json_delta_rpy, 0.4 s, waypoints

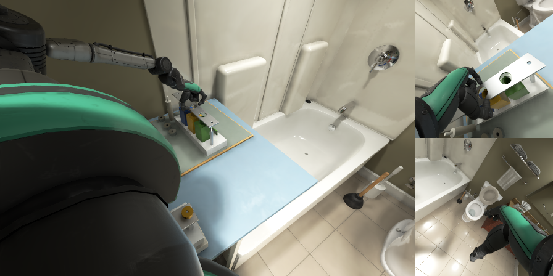R 423 -420 512, 0 0 -100, 100 0 0, 96, tips 15 -12 123, 21 106 124, 4 106 125, -13 107 122, -28 104 102. L 407 565 166, 0 1 -100, -100 9 0, 27, tips 17 -19 107, 17 -76 108, 7 -45 63, -10 -43 56, -22 -42 51. Base. Head 50 42. Camera 68 64 557, 46 57 -69, 76 -65 -2

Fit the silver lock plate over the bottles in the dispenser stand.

{"right": {"position": {"x": 0.3, "y": -0.6, "z": 0.1}, "rotation": {"roll": 0.0, "pitch": -0.1, "yaw": 0.0}}, "left": {"position": {"x": 0.2, "y": 0.5, "z": -11.2}, "rotation": {"roll": -2.3, "pitch": 0.4, "yaw": -0.7}, "grip": 0.12, "thumb": {"thumb_x": -0.2, "thumb_y": -9.4, "thumb_z": -2.6}, "index": {"index_x": 1.6, "index_y": 10.4, "index_z": -3.9}, "middle": {"middle_x": -0.3, "middle_y": 0.1, "middle_z": 1.2}, "ring": {"ring_x": -0.1, "ring_y": -0.1, "ring_z": -0.3}, "little": {"little_x": 0.7, "little_y": 0.5, "little_z": 1.6}}, "head": {"pan": -0.1, "tilt": -0.1}}
